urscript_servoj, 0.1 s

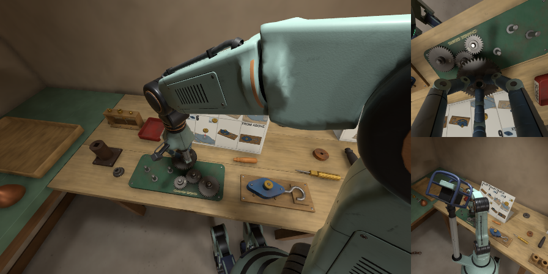R joints -35 3 106 -9 61 20, 345 223 122, -1 -2 -100, 95 31 -1, 18, tips 0 -17 145, 15 7 145, -15 9 145. Torso joints 114. Base. Camera 67 196 557, 62 -12 -78, -19 -98 0
servoj([-0.6100, 0.0589, 1.8585, -0.1542, 1.0696, 0.3575])
rq_move(222)
set_thumb([0.000, -0.017, 0.145])
set_index([0.015, 0.007, 0.145])
set_middle([-0.015, 0.009, 0.145])
set_torso([0.114])
set_base([0.000, 0.000, 0.0000])

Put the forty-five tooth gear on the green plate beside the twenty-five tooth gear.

servoj([-0.6806, 0.1490, 1.8139, -0.1620, 1.0279, 0.4354])
rq_move(248)
set_thumb([0.000, 0.006, 0.132])
set_index([-0.013, -0.009, 0.124])
set_middle([0.013, -0.008, 0.123])
set_base([0.000, 0.000, -0.0001])
